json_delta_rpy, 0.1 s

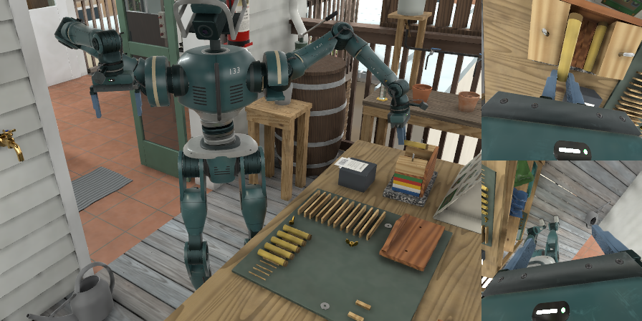R 351 -300 444, 0 0 -100, 0 -100 0, 110. L 106 707 174, 11 17 -98, 81 -58 -1, 19. Base. Camera 1578 -11 920, -88 5 -47, 7 100 -3

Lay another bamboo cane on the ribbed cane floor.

{"left": {"position": {"x": 0.5, "y": 0.2, "z": -5.6}, "grip": 0.00}}
